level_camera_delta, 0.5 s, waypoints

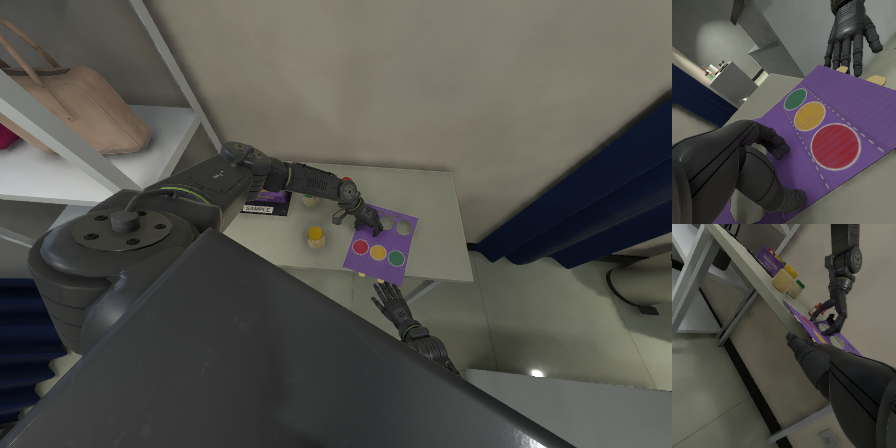R 160 782 123, -8 97 23, -34 -24 91, 25, tips 46 87 62, 22 121 81, 3 129 86, -15 122 81, -33 103 71. L 106 716 373, 0 100 0, -96 0 28, 47, tips 12 -10 104, 20 -69 106, 5 -69 105, -8 -34 56, -17 -33 50. Base. Head 30 61. Camera 1490, 0 87 49, 100 0 0

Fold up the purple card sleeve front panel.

R481422546500499500501t500499500i500500500m500500500r500501499l499501500 L500503500500500500499t500500500i500500500m500500500r500500500l500500500 B500500500
